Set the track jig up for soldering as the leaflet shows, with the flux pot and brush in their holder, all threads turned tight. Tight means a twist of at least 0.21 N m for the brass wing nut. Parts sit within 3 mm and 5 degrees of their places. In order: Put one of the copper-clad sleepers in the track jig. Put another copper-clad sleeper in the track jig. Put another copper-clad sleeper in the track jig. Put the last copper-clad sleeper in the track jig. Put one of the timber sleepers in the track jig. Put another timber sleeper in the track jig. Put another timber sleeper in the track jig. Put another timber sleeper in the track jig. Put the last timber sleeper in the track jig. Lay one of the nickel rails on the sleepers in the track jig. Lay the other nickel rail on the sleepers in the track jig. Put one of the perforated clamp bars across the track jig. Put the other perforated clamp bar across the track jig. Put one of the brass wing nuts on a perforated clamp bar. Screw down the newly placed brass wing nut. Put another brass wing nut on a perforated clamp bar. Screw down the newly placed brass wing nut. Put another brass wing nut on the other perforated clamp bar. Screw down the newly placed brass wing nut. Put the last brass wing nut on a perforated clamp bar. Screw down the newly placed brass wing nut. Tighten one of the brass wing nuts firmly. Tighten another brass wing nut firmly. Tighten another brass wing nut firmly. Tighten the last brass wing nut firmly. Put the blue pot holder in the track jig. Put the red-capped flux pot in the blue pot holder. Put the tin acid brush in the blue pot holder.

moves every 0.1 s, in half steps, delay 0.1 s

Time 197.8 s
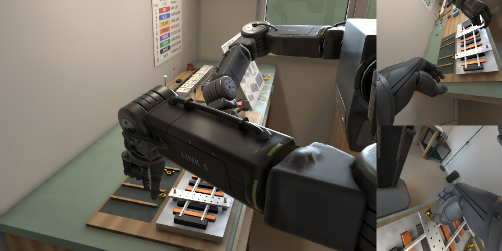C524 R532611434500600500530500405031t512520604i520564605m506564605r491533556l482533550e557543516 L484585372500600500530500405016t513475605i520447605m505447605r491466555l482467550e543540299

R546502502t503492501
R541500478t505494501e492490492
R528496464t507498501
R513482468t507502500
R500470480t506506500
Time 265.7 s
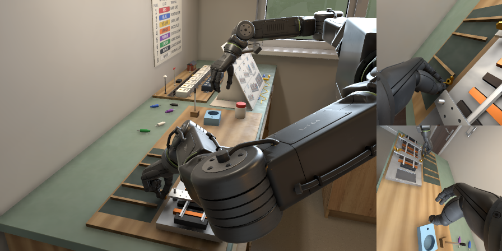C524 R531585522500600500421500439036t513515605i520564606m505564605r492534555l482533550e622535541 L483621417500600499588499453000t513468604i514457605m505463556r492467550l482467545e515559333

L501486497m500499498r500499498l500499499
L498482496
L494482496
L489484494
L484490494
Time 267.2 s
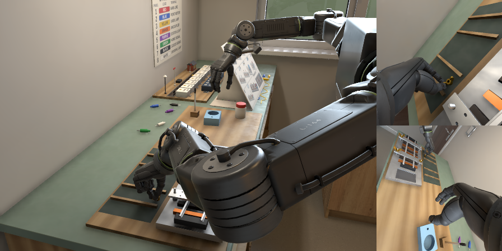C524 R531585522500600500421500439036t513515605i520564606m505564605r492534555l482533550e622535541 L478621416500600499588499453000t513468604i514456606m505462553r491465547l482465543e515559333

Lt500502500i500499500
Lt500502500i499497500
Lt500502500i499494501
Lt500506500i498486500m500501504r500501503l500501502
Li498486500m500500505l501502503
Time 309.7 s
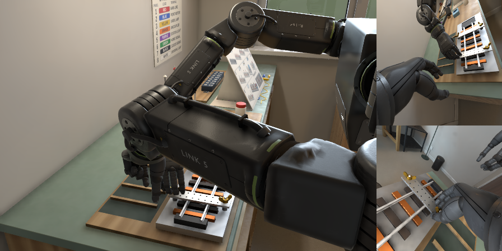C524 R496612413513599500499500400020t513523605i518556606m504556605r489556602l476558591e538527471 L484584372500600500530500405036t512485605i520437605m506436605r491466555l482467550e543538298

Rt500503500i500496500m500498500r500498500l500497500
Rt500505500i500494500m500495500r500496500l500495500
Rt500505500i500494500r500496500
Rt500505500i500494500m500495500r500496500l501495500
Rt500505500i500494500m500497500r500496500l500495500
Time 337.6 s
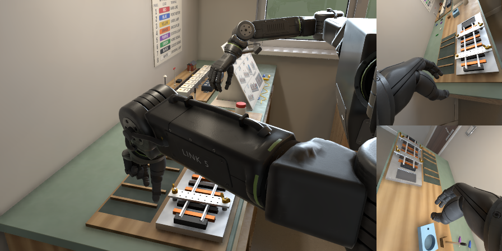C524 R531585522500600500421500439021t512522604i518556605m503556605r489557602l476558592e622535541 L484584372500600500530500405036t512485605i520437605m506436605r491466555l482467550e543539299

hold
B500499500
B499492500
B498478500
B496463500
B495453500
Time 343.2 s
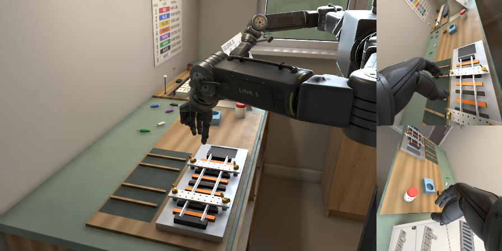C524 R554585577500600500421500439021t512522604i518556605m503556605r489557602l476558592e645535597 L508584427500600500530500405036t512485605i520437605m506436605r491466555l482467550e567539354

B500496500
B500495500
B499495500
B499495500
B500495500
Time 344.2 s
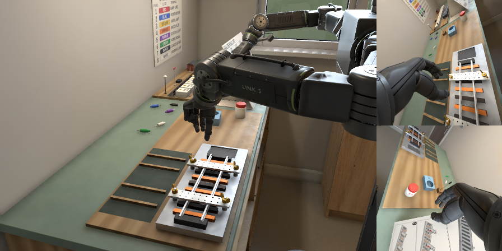C524 R556585582500600500421500439021t512522604i518556605m503556605r489557602l477559592e647535601 L510584432500600500530500405036t512485605i520437605m506436605r491466555l482467550e569539358

Rl500498499 B499495500
B499495500
B500495500
B500495500
B499495500
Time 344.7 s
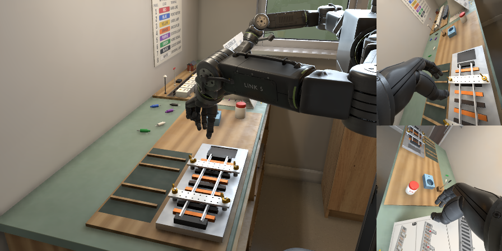C524 R558585584500600500421500439021t512522604i518556605m503556605r489557602l477558591e648535604 L511584434500600500530500405036t512485605i520437605m506436605r491466555l482467550e570539361

B499494500
B500495500
Rl499499501 B500495500
B499495500
B499496501
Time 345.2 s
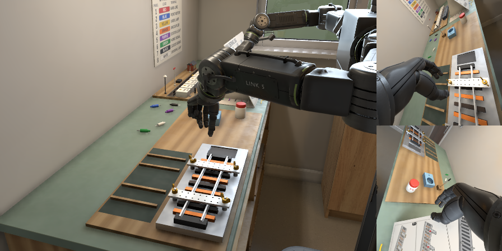C524 R559585587500600500421500439021t512522604i518556605m503556605r489557602l477558591e649535607 L512584437500600500530500405036t512485605i520437605m506436605r491466555l482467550e571539364

B500496500
B500496500
B499496500
B499497500
B500497500
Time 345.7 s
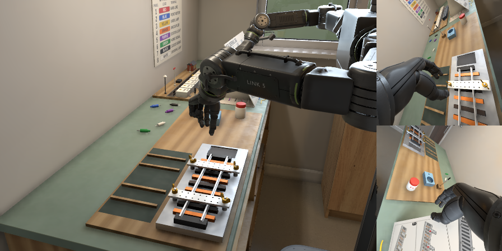C524 R559585589500600500421500439021t512522604i518556605m503556605r489557602l477558592e650535609 L513584439500600500531500405036t512485605i520437605m506436605r491466555l482467550e572539366

B500497500
Rl500499499 B500497500
hold
B500499500
Rl499500500 B500499500
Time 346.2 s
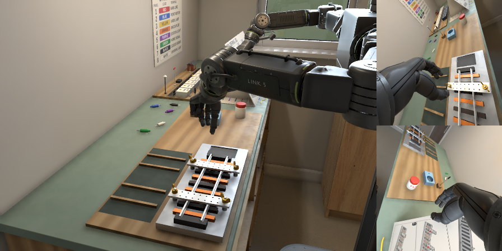C524 R560585590500600500421500439021t512522604i518556605m503556605r489557602l477557591e651535610 L514584440500600500531500405036t512485605i520437605m506436605r491466555l482467550e572539367

hold
B500499500
hold
B499493500
B498484500
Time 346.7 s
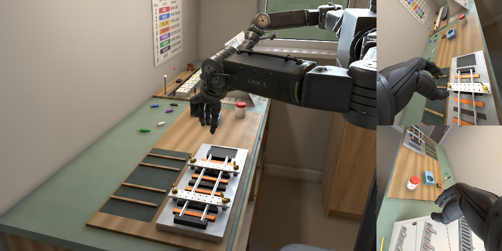C524 R560585591500600500421500439021t512522604i518556605m503556605r489557602l477558591e651535611 L514584441500600500531500405036t512485605i520437605m506436605r491466555l482467550e573539367

B498479500
B499485500
hold
hold
Rl500499500
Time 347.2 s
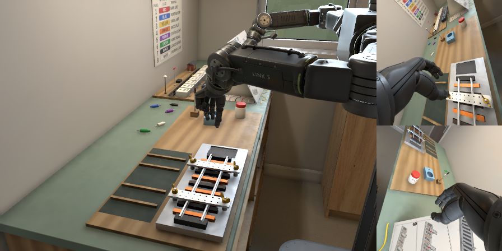C524 R564585599500600499421499439021t512522604i518556605m503556605r489557602l477558591e654535617 L517584449500600499530499405036t512485605i520437605m506436605r491466555l482467550e575539374

hold
hold
Rl500501500
hold
hold
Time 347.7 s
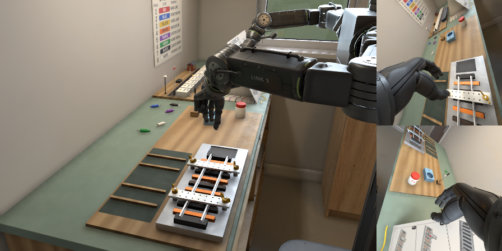C524 R563585597500600500421500439021t512522604i518556605m503556605r489557602l477557591e654535617 L517584447500600500531500405036t512485605i520437605m506436605r491466555l482467550e575539374

hold
R501480497 L503504516500494500500t500503500i500496501m500497501
R502458499 L507506541500486500500t500509500i500491501m500491501
R503430501 L509514572500478500500t500514500i500486500m500486500
R503406501 L511518597500470500500t501513500i500488500m500488500
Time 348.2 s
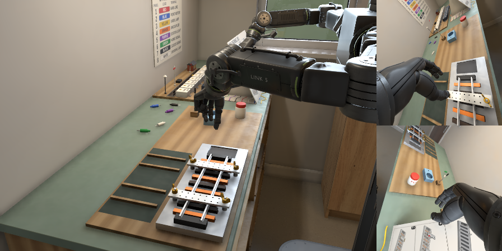C524 R563582597500600500421500439021t512522604i518556605m503556605r489557602l477558591e654535617 L517585450500600500533499406043t512488605i520432606m506432606r491466555l482467550e574539374

R504388500 L512522615501464502500
R504380500 L512524625501460502500
R508390499 L515524631503458501500
R511408500 L515524633503458501500e413510592
R513434501 L515524633503458503500
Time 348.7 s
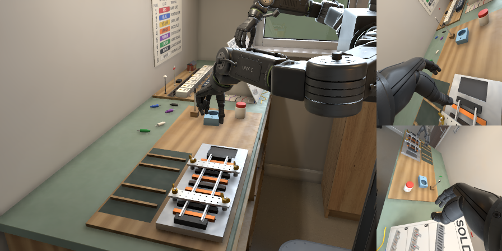C524 R563561597500600500421500439021t512522604i518556605m503556605r489557602l477558591e653531617 L518590472501600499556498417068t513501605i520420606m506421606r491466555l482467550e561541385

R513458501 L514524633502458504500
R509476501 L514526633502456504500
L514526633501456502500
L515526633501456502500e443516653
L515526633503458501500e454488663
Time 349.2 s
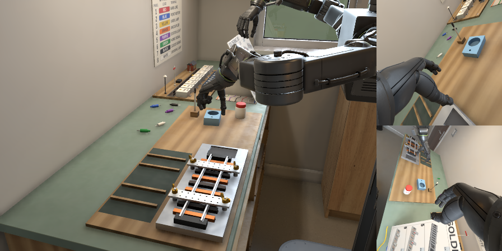C524 R565552598500600500421500439021t512522604i518556605m503556605r489557602l477558591e653530617 L521596500501600499578499437068t513501605i520420606m506420606r491466555l482467550e544545409

L515524633502458504500e467466673
L515526631502458504500e483454679
L513530627501458502500e500454683
L513536621501460502500e520460679
L509544598501466502500e529476653
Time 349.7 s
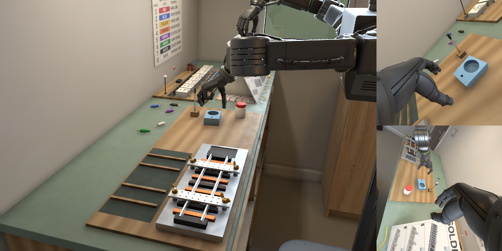C524 R565552598500600500421500439021t512522604i518556605m503556605r489557602l477558591e653529617 L524602527501600500593499463068t513501605i520420606m506420606r491466555l482467550e538540444

L507550571502476504500
L504544540502486504500
L501534517501492502500
L502522504
hold
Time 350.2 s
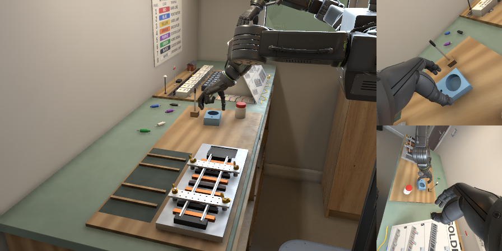C524 R565552598500600500421500439021t512522604i518556605m503556605r489557602l477558591e653529617 L525610542500600500598500479068t513501605i520420606m506420606r491466555l482467550e542539466

hold
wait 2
L501498497
hold
hold
R502498495 L499498494
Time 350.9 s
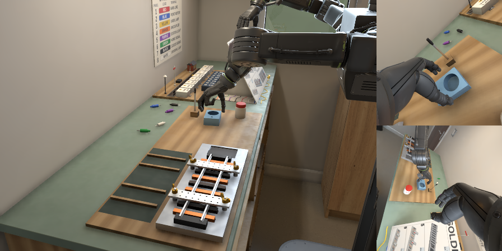C524 R565552598500600500421500439021t512522604i518556605m503556605r489557602l477558591e653529617 L525613542500600500598500480068t513501605i520420606m506420606r491466555l482467550e542540467

hold
hold
hold
hold
R501498497 L504504498
L504512500
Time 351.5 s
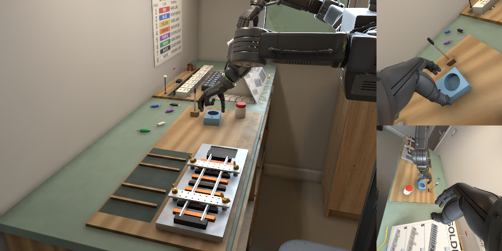C524 R565552598500600500421500439021t512522604i518556605m503556605r489557602l477558591e653529617 L524612542500600500598500480068t513501605i520420606m506420606r491466555l482467550e542540466

L505522502
L504528500
L504524498
L504518498
hold
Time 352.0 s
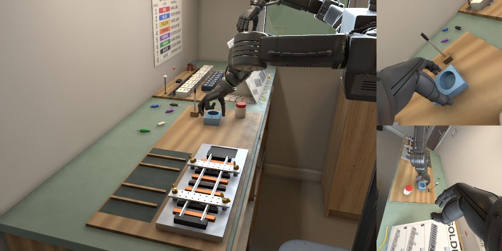C524 R565552598500600500421500439021t512522604i518556605m503556605r489557602l477558591e653529617 L525617543500600500598500480068t513501605i520420606m506420606r491466555l482467550e543543467

hold
L501500497
Lt500498500i500501500m500502500l501500500
Lt500493500i500507500m500504500
Lt500496500i500509500
Lt499497500i500503500m500504500
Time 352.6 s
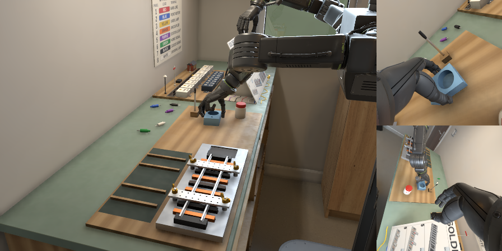C524 R565552598500600500421500439021t512522604i518556605m503556605r489557602l477558591e653529617 L525618543500600500598500480061t513497605i520425606m506423606r491466555l482467550e543544467

Lt499497500i500503500m500505500
hold
Lt500500499
Lt501488500i499504500m499506499r500500499
Lt502473497i499511499m499512497r500500497l500500498
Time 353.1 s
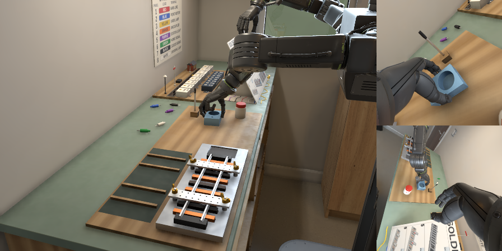C524 R565552598500600500421500439021t512522604i518556605m503556605r489557602l477558591e653529617 L525618543500600500598500480056t512496605i520428606m506427606r491466555l482467550e543544467

L501498497t503465493i499515498m499516496
Lt502470495i499514499m500514497l501500498
Lt501472495m500515497r500500498l501499498
Lt500478497i499511499m500512498r500500498
Lt500482498i499509499m500510498r500500498l500500498
Lt500485499i500507500m500508499r500500498l500500498
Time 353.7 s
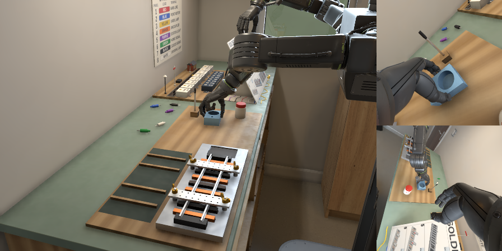C524 R565552598500600500421500439021t512522604i518556605m503556605r489557602l477558591e653529617 L525618543500600500598500480053t513494605i520429606m505429605r491466551l483467546e543544467

Lt500488499i500506500m500507499r500500498
Lt500489500i500505500m500506500r500499498l500499498
L501492497m500506499r500499498
L501478497t500488500
L501460487500508500500t500484499i499507500m500508499r500499499l500499499e492466482
L503442466500522500500t501478497i499510499m500511498r500499499
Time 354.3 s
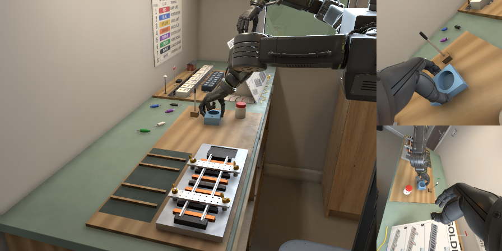C524 R565552598500600500421500439021t512522604i518556605m503556605r489557602l477558591e653529617 L525617543500600500598500480054t512495605i520428606m505428605r492465548l482466543e543543467

L502440438500540500500t501477497i499511499
L503454410500560500500t501478497r500499499
L502470388500574500500t501481498i500509499m500510498e479458350
L504484377500582500500t501484499i500507500m500509499e492460338
L507488373499584498500t500486499i500506500m500507499e507458343
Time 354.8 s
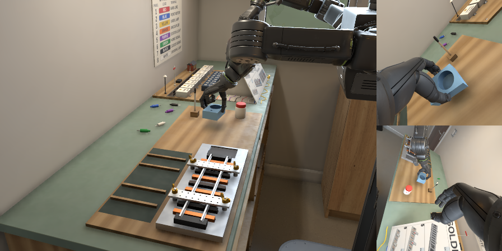C524 R565552598500600500421500439021t512522604i518556605m503556605r489557602l477558591e653529617 L525607530499600500588501452053t512494604i520429605m506428605r492464547l482465543e538534449

L508492372499586498500t500488499i499505500e520460352
L508492372499586498500t500489500m499506499e530470357
L507494373499586498500e537474369
L505492378501582497500t501489500e541480387
L501492386502578499500t501486499i500506500m500507499e543510392
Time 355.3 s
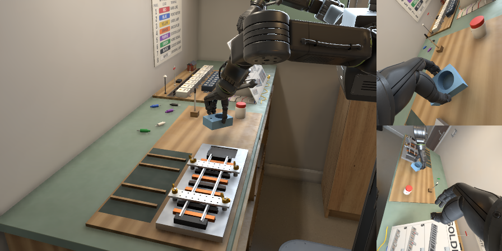C524 R565552598500600500421500439021t512522604i518556605m503556605r489557602l477558591e653529617 L526606504500600499544499410054t512495605i520428605m505428605r492464547l482465543e542527417

L500492393504574498500t501483499i500508500m500509499e545546396
L502498393504576498500t501481498
L506506393504574498500t501482499
L506524406504564498500t501483499
L504538429502550499500t501484499
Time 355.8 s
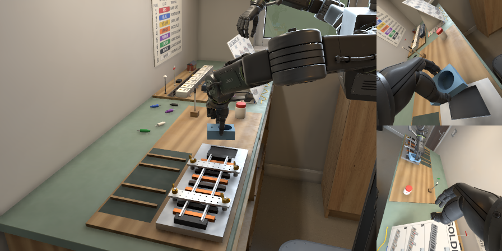C524 R565552598500600500421500439021t512522604i518556605m503556605r489557602l477558591e653529617 L527605482499600499492499400053t512494605i520428606m505428605r492464547l482465543e551534396

L503540457t501485499m500508499
L502532480499516498500i499507500
hold
L501508497
hold
